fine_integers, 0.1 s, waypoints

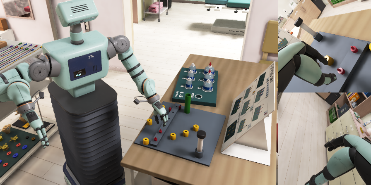R 428 -366 231, 0 0 -100, 100 0 0, 81, tips 13 -10 103, 18 89 104, 3 90 105. L 506 177 77, 4 1 -100, -98 -17 -4, 15, tips 13 -21 105, 13 -59 106, 6 -37 62. Base. Camera 1306 -507 925, -69 48 -53, 59 81 -3
42821,-36626,23118,-22191,-22192,7,8060,1261,-1033,10330,1784,8897,10428,339,8961,10529,50590,17685,7737,-23770,20017,-406,1479,1260,-2057,10457,1276,-5884,10550,569,-3707,6193,0,0,0

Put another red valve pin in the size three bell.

42830,-36597,23127,-22190,-22191,11,8060,1258,-1031,10331,1784,8896,10429,337,8961,10529,51167,17134,4253,-23781,19991,-400,1457,1275,-2034,10458,1274,-5877,10547,563,-3723,6061,-6,1,5
